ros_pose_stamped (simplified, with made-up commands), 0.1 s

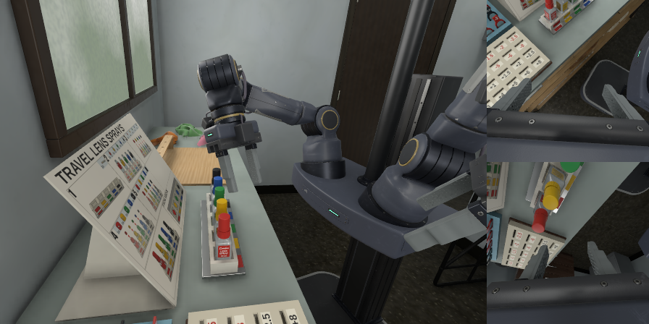R 490 100 188, -14 41 -90, -93 -36 -2, 60. L 337 352 234, 27 -52 -81, -89 -46 0, 110. Base. Camera 678 508 410, -38 -85 -37, -92 39 6
right_pose: {position: {x: 0.4898, y: 0.1003, z: 0.1876}, orientation: {x: -0.806, y: 0.548, z: 0.179, w: 0.135}}
right_gripper: {position: 0.0596}
left_pose: {position: {x: 0.3366, y: 0.3519, z: 0.2339}, orientation: {x: 0.812, y: -0.494, z: 0.264, w: 0.162}}
left_gripper: {position: 0.1100}
base: {forward: 0.0000, left: 0.0000, turn_left: 0.000}

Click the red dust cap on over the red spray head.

right_pose: {position: {x: 0.4693, y: 0.0925, z: 0.1960}, orientation: {x: -0.883, y: 0.456, z: 0.098, w: 0.059}}
left_pose: {position: {x: 0.3365, y: 0.3522, z: 0.2339}, orientation: {x: 0.812, y: -0.495, z: 0.264, w: 0.161}}
base: {forward: 0.0002, left: -0.0001, turn_left: 0.000}
